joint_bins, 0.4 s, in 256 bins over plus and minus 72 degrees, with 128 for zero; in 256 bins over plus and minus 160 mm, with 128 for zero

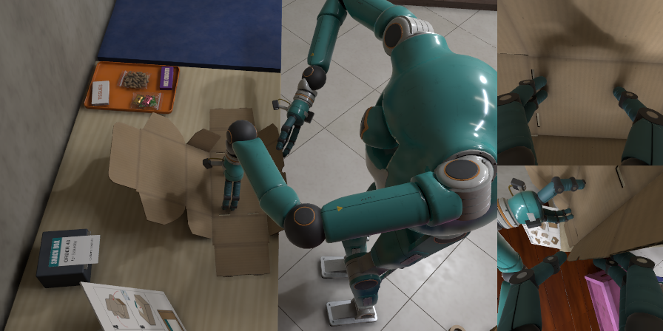R joints 38 79 -59 137 -1 -12 -121, 366 -96 73, 45 80 -40, -21 -34 -92, 43, tips 0 -29 145, 12 34 147, -12 28 146. L joints 89 29 -72 82 -111 84 -17, 521 4 20, 14 2 -99, 2 -100 -2, 100, tips 0 59 145, 12 -57 147, -12 -58 146. Torso joints 450. Base. Camera 552 753 1171, -7 -58 -81, -100 5 4

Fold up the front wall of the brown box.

175 132 95 121 156 128 122 50 128 128 128 128 125 128 128 128 128 128 128 128 128 128 128 128 203 128 128 128 128 128 128 128 128 128 128 128 128 128
